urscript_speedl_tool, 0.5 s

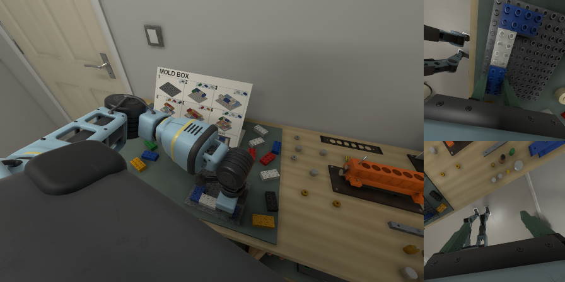R 445 233 -3, 0 100 0, 84 0 -54, 110. L 51 521 227, -1 100 0, 38 0 92, 30. Base. Head 33 45. Camera 565, 0 71 71, 100 0 0

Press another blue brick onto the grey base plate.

speedl(in_tool([0.000, 0.000, 0.000, 0.00, 0.00, 0.00]), a=5) # right
rq_move(0) # right
speedl(in_tool([0.000, 0.000, 0.036, 0.00, 0.00, 0.00]), a=5) # left
rq_move(254) # left
set_base([0.000, 0.000, 0.000])
set_head([0.00, 0.00])
